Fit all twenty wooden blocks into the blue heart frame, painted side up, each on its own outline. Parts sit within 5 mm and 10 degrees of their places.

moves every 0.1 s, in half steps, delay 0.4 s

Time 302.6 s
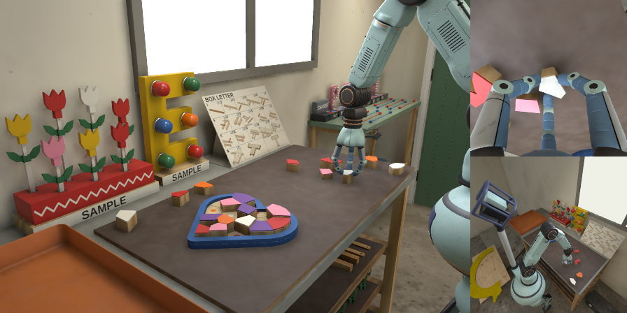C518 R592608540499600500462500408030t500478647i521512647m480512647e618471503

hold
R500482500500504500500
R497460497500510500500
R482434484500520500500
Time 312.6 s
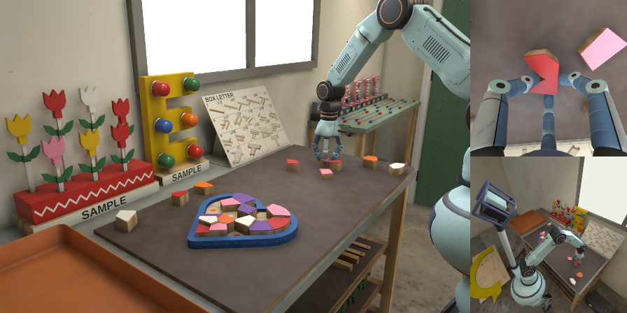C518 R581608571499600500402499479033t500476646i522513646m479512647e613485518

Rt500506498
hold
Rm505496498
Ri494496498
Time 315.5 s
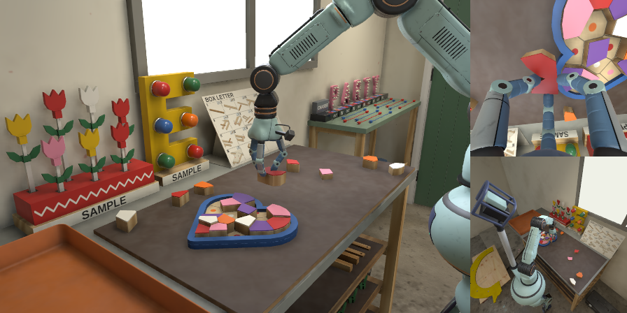C518 R516589488500600501401500483028t500478646i520511646m481510646e589478476

R497508497
hold
hold
R500502500
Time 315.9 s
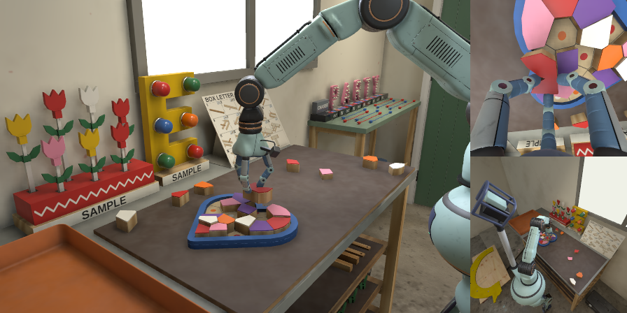C518 R507595477500600501401500483028t500478646i520511646m482510646e581486470

R500506500
R500510500
R500514500
R500520500
R500526500
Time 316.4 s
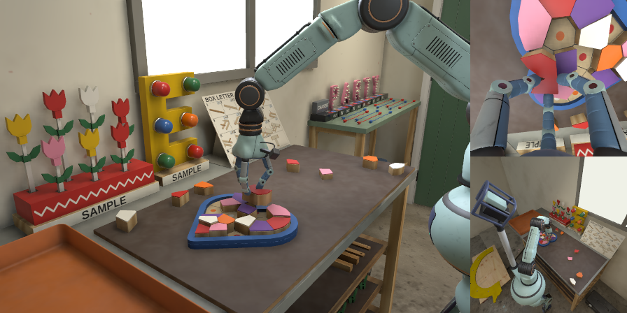C518 R507596477499600500401499484028t500478646i520511646m482510646e580486470

R500526500
R500520500
R500510500
R500504500
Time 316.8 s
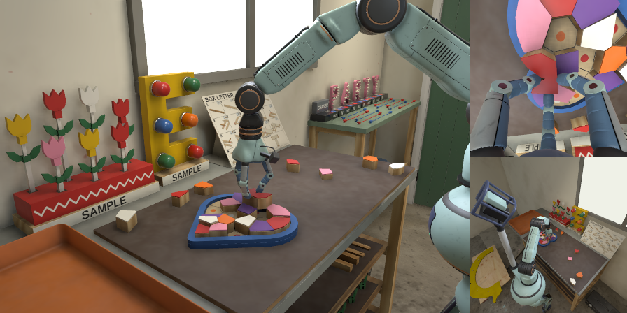C518 R507599477499600500401499484028t500478646i520511646m481510646e579488470

hold
hold
Rt500504498i496496498m503498499
Rt500501499i499499499m501499499
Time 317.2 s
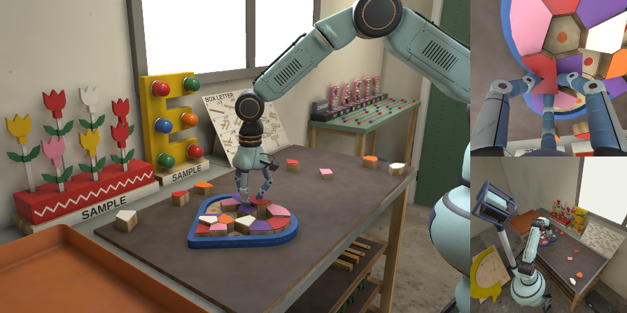C518 R507604477499600500401499484028t500478646i520511646m481510646e578490470

Rt500499500i501501500m499500500
Rt500497500i503502500m497502500
Rt500496500i503502500m496502500
Rt500497500i502501500
Ri501501500m497502500
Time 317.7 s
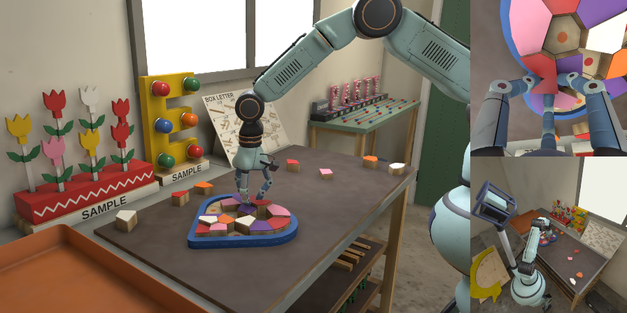C518 R507604477499600500401499484029t500477646i520511646m481511646e578490470

hold
hold
R500492500
R500486500
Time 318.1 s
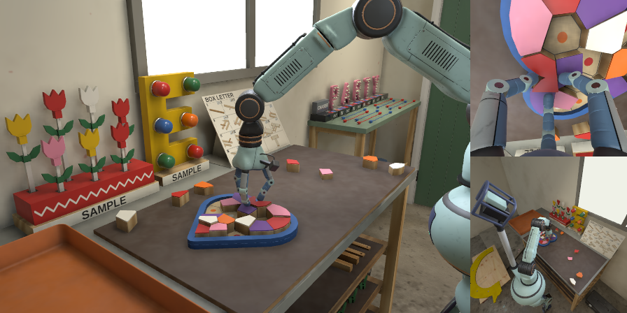C518 R507604477499600500401499484037t500473647i523513646m478512646e578490470

R500484500
R500486500
R500490500
hold
hold
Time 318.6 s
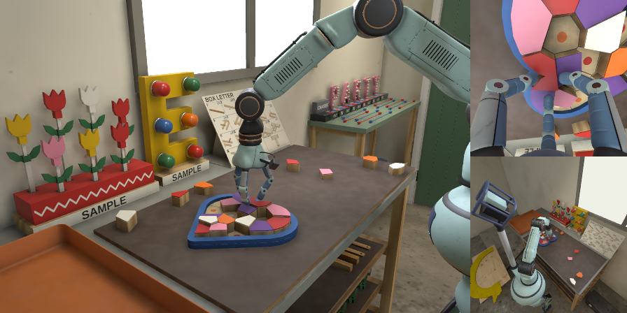C518 R507602477499600500401499484039t500473647i524513646m476514646e578489470

hold
R508492515500506500500t500490500i508505500m492505500
R516484533500514500500
R531482565500524500500t500493500
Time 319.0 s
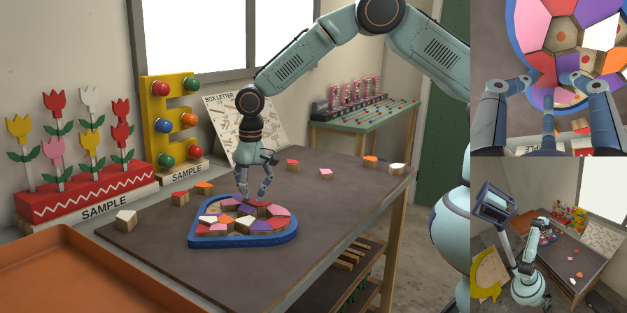C518 R507600477499600500401499484039t500473647i524513646m476514646e579488470

R546484592500532500500
R554488609500534500500
R557492614500536500500
R557498614500536498500
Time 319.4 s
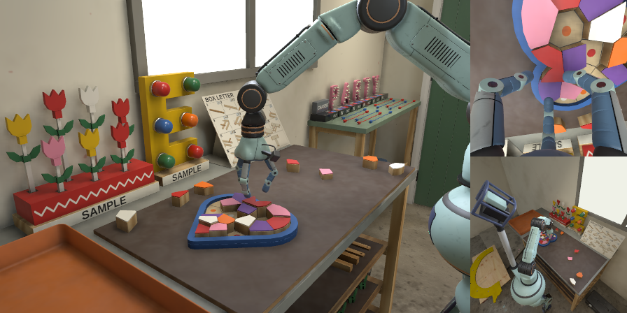C518 R510598482499600500400499491054t500464647i530517646m470518647e580487472

R558500616500536498500
R556502616500536500500
R555504614502536500500
R558506616502536500500
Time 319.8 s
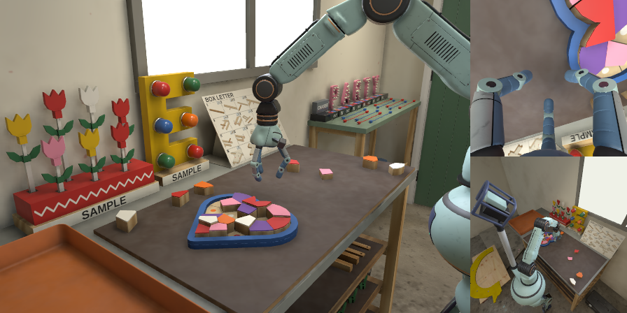C518 R521596506499600500402499518057t500463647i532518646m468519647e588482482

R557508614502536500500
R555514612500536500500
R552518609500534500500
R547520596502532500500
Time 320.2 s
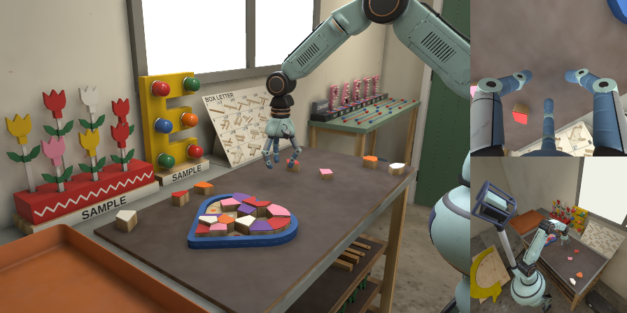C518 R534596531499600500410499543057t500463647i532518646m468519647e593482494

R539520577502528500500
R526520551502520500500
R515516529500514500500
R505508513
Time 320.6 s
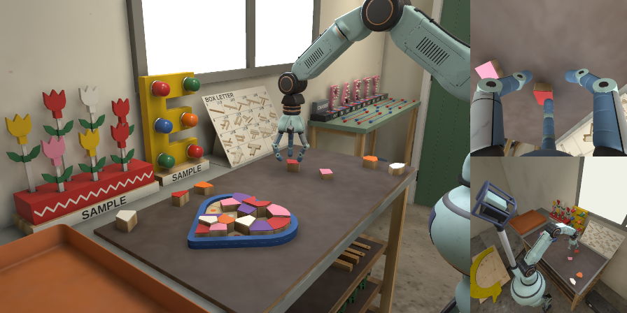C518 R546600555499600500425499566057t500463647i532518646m468519647e598486506

hold
hold
R500500498
hold
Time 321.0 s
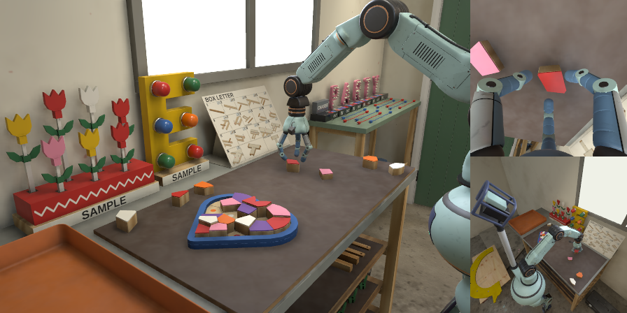C518 R551603565499600500435499576057t500463647i532518646m468519647e600491513

R498504500
R494510501
R496516501
R498518500
R500516500
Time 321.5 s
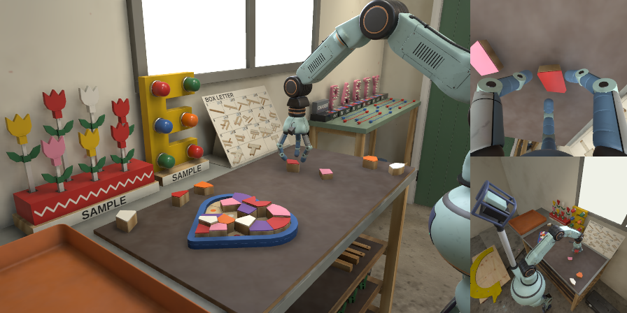C518 R551603565499600500434499576057t500463647i532518646m468519647e600491513

R500510500
R500506500
hold
Rt500505500i496498500m504497500
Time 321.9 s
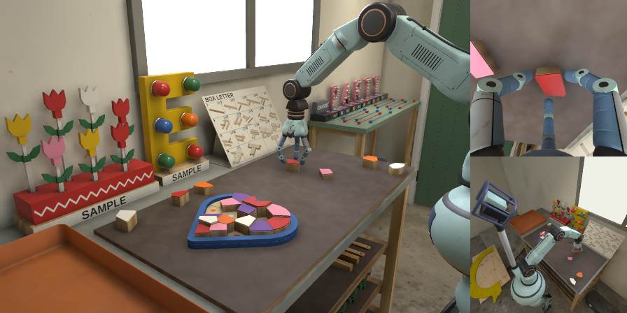C518 R550606566499600500434499575057t500463647i532518646m468519647e599493514

hold
Rt500505500i496498500m504498500
Rt500505500i496498500m504498500
Rt500505500i496498500m504498500
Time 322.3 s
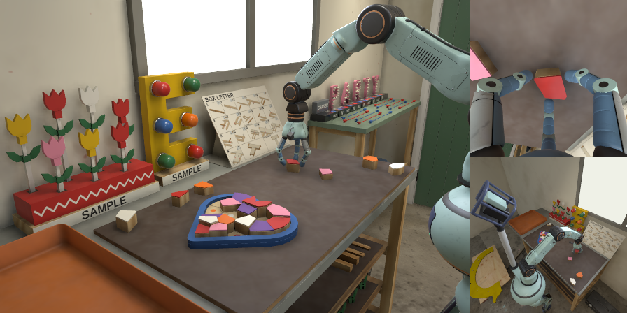C518 R550608566499600500434499575057t500463647i532518646m468519647e599494515

Rt500502499i497498499m503498499
Rt500505498i493495497m507496497
hold
hold
Ri494497498
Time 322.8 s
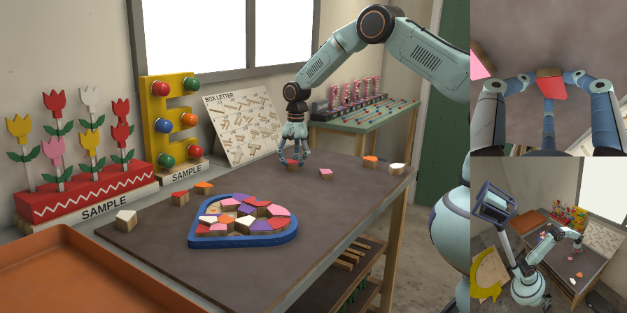C518 R550608566499600500434499575047t500470647i527516647m472516647e599494515

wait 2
R500480500500496500500
R497458495500492500500
R485438471502486500500
R471428439501480498500
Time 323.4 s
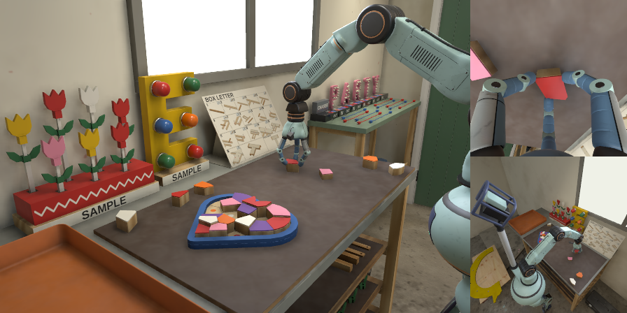C518 R550608566499600500434499575046t500469647i527516646m473516646e599494515

R459436411500478500500
R451456394498480500500
R447470387500480498500
R445480388500480498500
